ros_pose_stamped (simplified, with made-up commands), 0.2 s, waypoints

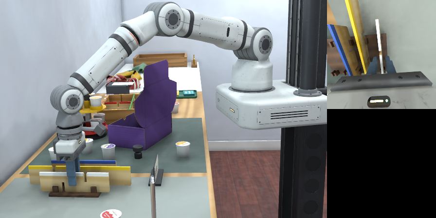R 692 321 46, 0 0 -100, 28 96 0, 24. Base. Camera 619 1427 509, -16 -96 -25, -98 17 -3
pose: {position: {x: 0.6922, y: 0.3209, z: 0.0458}, orientation: {x: 0.140, y: 0.990, z: -0.001, w: 0.001}}
gripper: {position: 0.0235}
base: {forward: 0.0000, left: 0.0000, turn_left: 0.000}

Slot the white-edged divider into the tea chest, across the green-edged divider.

pose: {position: {x: 0.6919, y: 0.3208, z: 0.0462}, orientation: {x: 0.140, y: 0.990, z: -0.001, w: 0.001}}
gripper: {position: 0.0000}
base: {forward: 0.0001, left: 0.0000, turn_left: 0.000}
